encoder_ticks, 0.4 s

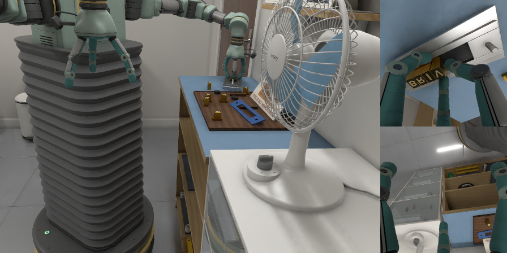R joints 99 54 -80 126 -120 126 120, 384 -240 199, 0 0 -100, 0 100 0, 142, tips 0 -82 147, 71 41 147, -71 41 147. L joints 81 87 -91 97 -123 97 -84, 368 566 42, 0 3 -100, 42 -91 -3, 30, tips 0 11 146, 27 -14 150, -24 -14 148. Torso joints 361. Base. Camera 950 -710 391, -49 77 -41, 83 55 5
3174,2658,1139,3477,686,3478,3408,142,0,-82,147,71,41,147,-71,41,147,2971,3033,1014,3153,649,3152,1098,30,0,11,146,27,-14,150,-24,-14,148,361,0,0,2048

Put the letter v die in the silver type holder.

3174,2657,1139,3476,686,3478,3408,142,0,-82,147,71,41,147,-71,41,147,2970,3033,1013,3151,652,3150,1097,19,0,11,147,15,-5,147,-23,-13,148,360,0,0,2048
